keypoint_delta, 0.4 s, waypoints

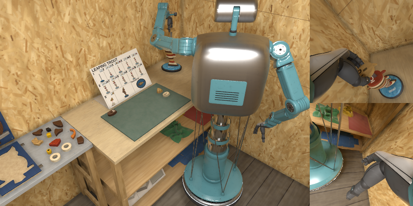R 669 1313 1286, -9 96 -26, -14 25 96, 96, tips 15 -12 123, 21 106 124, 4 106 125. L 81 751 1922, 7 100 -2, -20 -1 -98, 39, tips 15 -18 124, 21 -72 125, 4 -73 125. Base. Camera 1950, -3 61 79, 100 5 0

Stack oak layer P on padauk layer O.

Rt500500500 L500509500503500515498500486t500493499i500506499m500502499 B500500500
